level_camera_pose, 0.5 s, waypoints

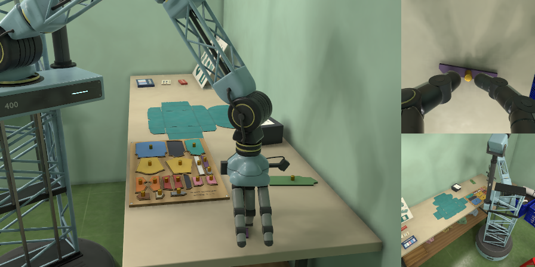R 112 555 867, -1 100 -1, 7 -1 -100, 18, tips 0 -22 176, 30 125 157, 0 19 178, -30 125 157. Base. Camera 582, 0 36 93, 100 0 0
R528639467499600499507499400018t500500500i500500500m500500500r500500500 B500500500

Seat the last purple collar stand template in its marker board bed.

R528641467500600500508500400000t500507499i500498502m500488497r500498501
